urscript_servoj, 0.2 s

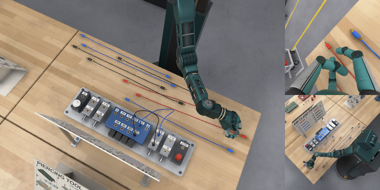R joints -42 30 64 74 -60 93, 407 511 58, -1 64 -77, 24 -75 -62, 29, tips 0 29 107, 17 10 152, -17 10 152. Torso joints 670. Base. Camera 975 245 1233, -40 -19 -90, -46 89 2
servoj([-0.7309, 0.5264, 1.1219, 1.2991, -1.0393, 1.6265])
rq_move(204)
set_thumb([0.000, 0.029, 0.107])
set_index([0.017, 0.010, 0.152])
set_middle([-0.017, 0.010, 0.152])
set_torso([0.670])
set_base([0.000, 0.000, 0.0000])

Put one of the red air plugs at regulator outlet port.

servoj([-0.7753, 0.5377, 1.0224, 1.3978, -0.9090, 1.6467])
set_index([0.018, 0.010, 0.152])
set_middle([-0.018, 0.010, 0.151])
set_base([0.000, 0.000, 0.0002])
